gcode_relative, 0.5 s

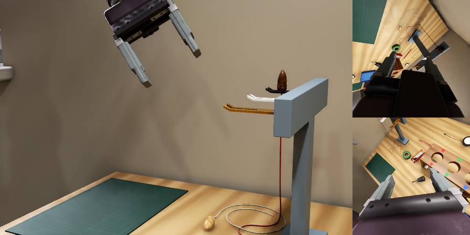R 293 -174 1072, 58 35 -73, 41 -91 -11, 94. L 440 198 1039, 49 -40 -77, 86 6 51, 79. Base. Camera 474 -495 1085, -3 98 -19, 100 3 -1

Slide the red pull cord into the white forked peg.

T2 G91 G1 X24.0 Y-3.9 Z5.7 A11.9 B-4.8 C-16.2 S72.0
